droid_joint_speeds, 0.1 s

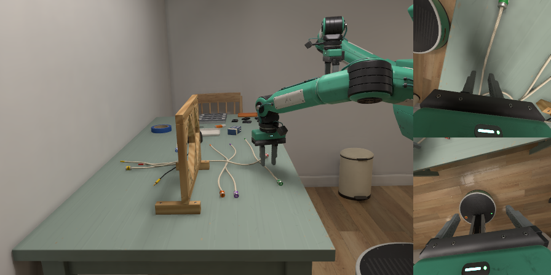R joints 124 42 -87 120 -55 98 -98, 399 -143 1090, 0 0 -100, 0 -100 0, 110. L joints 104 24 -115 82 107 -70 -22, 670 110 832, 1 -7 -100, 97 26 0, 29. Torso joints 499. Base. Camera 756 1316 1243, 11 -96 -25, -99 -10 -5

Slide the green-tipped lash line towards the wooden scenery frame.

[0.00, 0.00, 0.00, 0.00, 0.00, 0.00, 0.00, 0.00, -0.03, -0.01, 0.00, -0.03, -0.01, 0.01, -0.04, 0.77, 0.000, 0.000, 0.000, 0.00]
